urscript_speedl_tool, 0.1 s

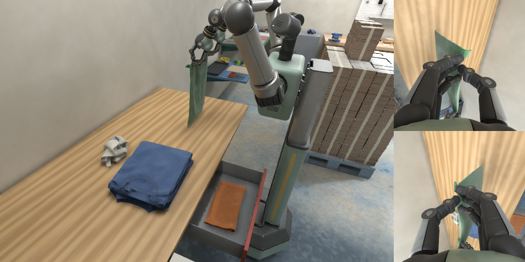R 79 349 1363, -40 90 18, 84 44 -33, 1, tips 0 -7 144, 23 2 144, 0 12 148, -23 3 144. L 1 351 1179, -40 90 17, -83 -43 34, 0, tips 0 5 143, 23 -1 144, 0 -12 148, -23 0 144. Base. Camera 1635, 2 55 83, 100 -3 0

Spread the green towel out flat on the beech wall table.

speedl(in_tool([0.004, 0.107, -0.048, -0.20, -0.01, 0.00]), a=5) # right
rq_move(255) # right
set_thumb([0.000, 0.000, 0.000]) # right
set_index([0.000, 0.000, 0.000]) # right
set_middle([0.000, 0.000, 0.000]) # right
set_ring([0.000, 0.000, 0.000]) # right
speedl(in_tool([0.000, -0.095, -0.042, 0.20, 0.01, 0.00]), a=5) # left
rq_move(255) # left
set_thumb([0.000, 0.000, 0.000]) # left
set_index([0.000, 0.000, 0.000]) # left
set_middle([0.000, 0.000, 0.000]) # left
set_ring([0.000, 0.000, 0.000]) # left
set_base([0.000, 0.000, 0.00])
